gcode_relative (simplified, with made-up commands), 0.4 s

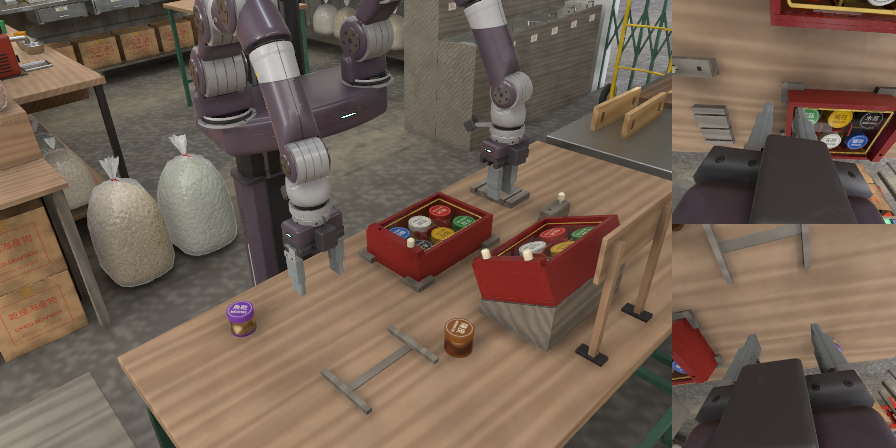R 497 -223 143, 0 0 -100, 14 -99 -1, 74. L 457 263 133, 0 -1 -100, 1 -100 1, 31. Base. Camera 1206 -576 731, -74 42 -52, 52 85 -7

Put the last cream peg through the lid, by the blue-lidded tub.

T1 G91 G1 X0.0 Y0.3 Z0.1
T2 G91 G1 X3.1 Y112.0 Z-1.2
